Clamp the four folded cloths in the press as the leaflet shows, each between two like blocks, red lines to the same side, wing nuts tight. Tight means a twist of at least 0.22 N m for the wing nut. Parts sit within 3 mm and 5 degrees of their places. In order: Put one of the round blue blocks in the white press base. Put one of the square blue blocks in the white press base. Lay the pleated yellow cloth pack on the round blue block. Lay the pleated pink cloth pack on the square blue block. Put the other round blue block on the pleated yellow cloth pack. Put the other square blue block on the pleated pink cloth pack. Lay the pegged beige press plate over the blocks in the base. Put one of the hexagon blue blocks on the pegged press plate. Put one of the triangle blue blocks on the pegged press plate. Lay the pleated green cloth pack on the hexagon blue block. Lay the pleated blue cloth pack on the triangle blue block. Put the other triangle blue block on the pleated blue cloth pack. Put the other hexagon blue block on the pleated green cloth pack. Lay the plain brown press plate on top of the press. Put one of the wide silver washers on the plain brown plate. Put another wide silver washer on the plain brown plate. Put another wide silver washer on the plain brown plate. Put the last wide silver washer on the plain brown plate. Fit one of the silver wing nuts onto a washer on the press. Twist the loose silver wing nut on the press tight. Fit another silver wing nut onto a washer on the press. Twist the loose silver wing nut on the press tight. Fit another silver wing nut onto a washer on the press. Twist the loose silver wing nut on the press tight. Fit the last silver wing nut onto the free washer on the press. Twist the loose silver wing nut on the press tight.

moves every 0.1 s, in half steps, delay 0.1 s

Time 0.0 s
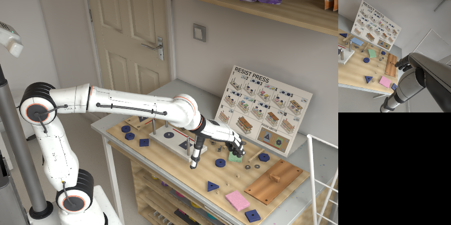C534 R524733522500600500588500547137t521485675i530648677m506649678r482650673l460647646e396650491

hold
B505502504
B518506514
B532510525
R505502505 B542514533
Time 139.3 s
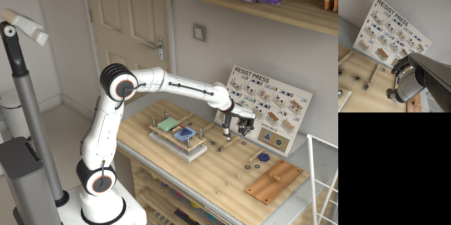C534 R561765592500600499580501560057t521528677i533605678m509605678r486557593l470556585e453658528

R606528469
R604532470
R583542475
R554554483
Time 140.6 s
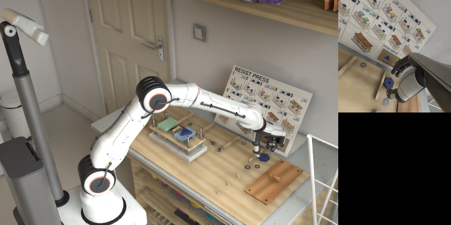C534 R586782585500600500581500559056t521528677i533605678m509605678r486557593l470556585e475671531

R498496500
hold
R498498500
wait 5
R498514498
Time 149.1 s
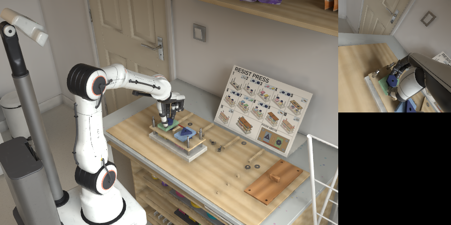C534 R482765628501600500531500595043t521535677i534599678m509599678r486561579l469559572e426650520

R499486496t500495500i500505500m500505500r500500501l500500501
R501476496i500503500m500504500r500499502l500499502
R502474498m500502500r500497509l501497507
R500480500r500498506l502496507
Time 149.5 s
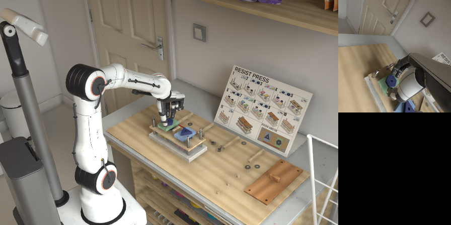C534 R482762628501600500531500595052t521531676i534604678m509603678r486560581l468559573e424650518

R500488498r500496506l501498507
R500494498r500498505l501499505
Rl500501504
Rr500500503l501500503
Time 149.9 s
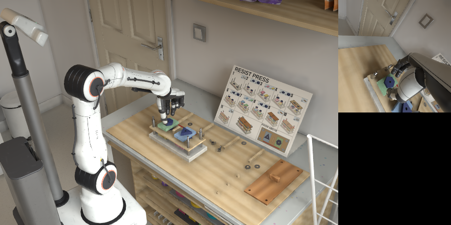C534 R482760628501600500531500595052t521530676i534603678m509603678r486556590l470555582e424650518

R503498495t500502500i500497500m500497500r500501503
R516490487500502500500t500508500i500492500m500492500
R532482474500504500500t500511500i500488500m500489500
R559474455500508500500t501507499i499497499m500497499r500500499l500500499
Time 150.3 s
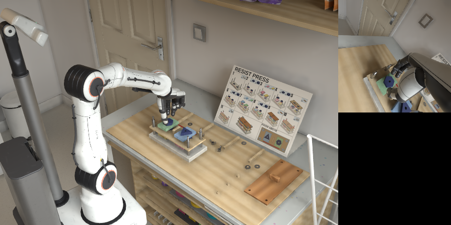C534 R485758625501600500532500595037t521537677i534596678m509596678r486557594l470555585e424650517

R581470439500510500500t500499500i500499500m500499500r500500501l500500501
R594472431500512502500t500502500i500498500m500497500r500500501l500500501
R597478428500514500500t501510498i500494499m500494499r500501499l500500499
R601490426498514500500t500500501i500499500m500499500r499500500l500500499
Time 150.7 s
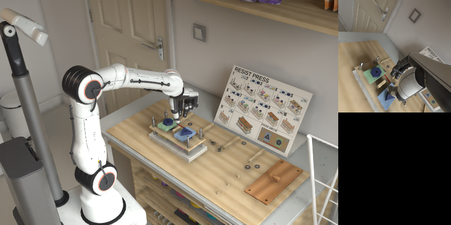C534 R502753613500600501539499592032t521540676i534593678m509593678r486557594l470555585e424650515

R599506426498512500500t500501500i500499500m500499500r499500500
R599520428498512498500t501510497i499495499m500495498r500500498l501501498
R599528426498514498500t500500501i500499500m500500501r501500500l501500501
R595532429498514498500t500503500i500499500m500499500r501500500l501500500
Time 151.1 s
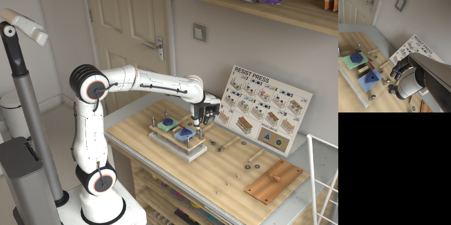C534 R524755597499600501548500588019t522549675i533588677m509588676r486557592l470556583e432651518

R595532429498514498500t499493502i501503501m500503501r500500502l500500501
R595532429500514498500
R597532428499514496500
R597532428497514496500
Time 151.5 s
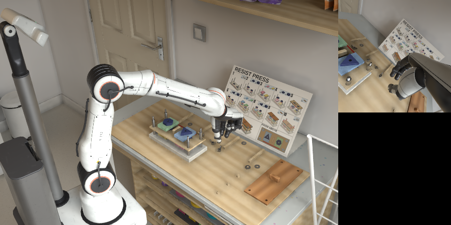C534 R544762582499600501556500583027t521543677i534591678m509591677r486557594l470556584e445654520

R597532428498512498500
R596530431500512498500
R596530431500514498500
R596530431499514496500
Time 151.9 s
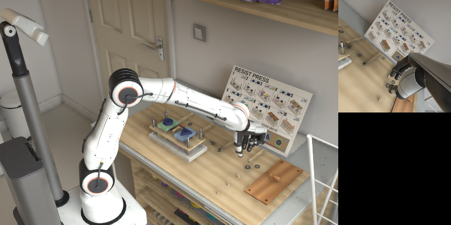C534 R568770565498600501565501576028t521542677i534591678m509591677r486557594l470556584e460660519

R594530431499514496500
R581528441499512496500
R565524452499510496500
R541520468
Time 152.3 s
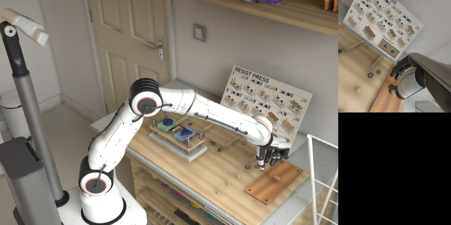C534 R585776553499600501570500571028t521542677i534591678m509591677r486557594l470556584e473668516

R525518481498504498500
R509512494
hold
hold
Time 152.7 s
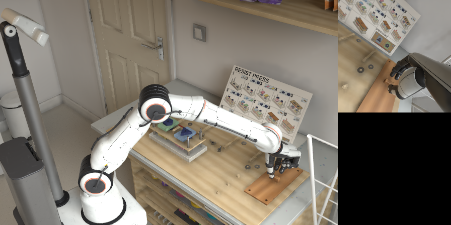C534 R590779549499600500572501569028t521542677i534591678m509591677r486557594l470556584e477670516

hold
hold
hold
R498498502
hold
